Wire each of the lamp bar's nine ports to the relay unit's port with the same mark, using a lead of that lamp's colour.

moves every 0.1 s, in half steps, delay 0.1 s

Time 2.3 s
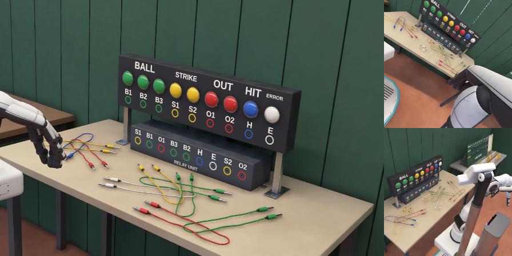C518 R411616518501600500568500573136t521485675i530648677m506649678r482650673l460647646e354535585

hold
Ri499500500m500498500
Ri497500500m500473498r500485502l500497502
Ri494500500m501437479r501441491l502469509
Ri493500499m502424446r502417458l509424494
Rm503447440r503432425l510415454
Rm502479459r502471436l506448436
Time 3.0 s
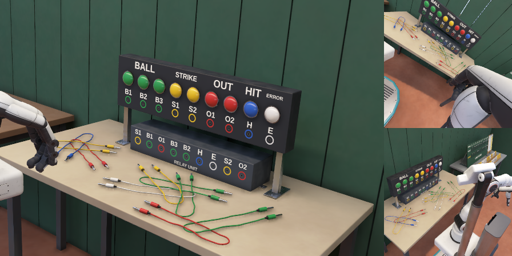C518 R411616518501600500568500573103t521484675i523645677m507572638r484571644l467585649e354535585

Rm501496485r501495468l501487452
Rm500499491l500502483
Ri500501500m500500493r501500497l501502492
R506506511501500501500t500506501i500496500
R515512525504500501500t500511501i500490500
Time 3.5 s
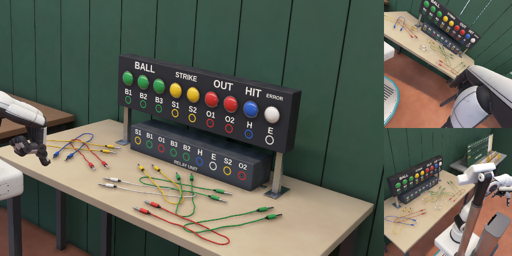C518 R411616518501600500568500573097t521484675i522643678m509562607r486557595l469555588e354535585

R524522542509500503500t500514501i500488500
R533530556513500504500t500513500i500489500
R543538574517498505500t500512500i500488500
R549546588519496507500t500513500i500489500
R552550596519496507500t500513500i500489500
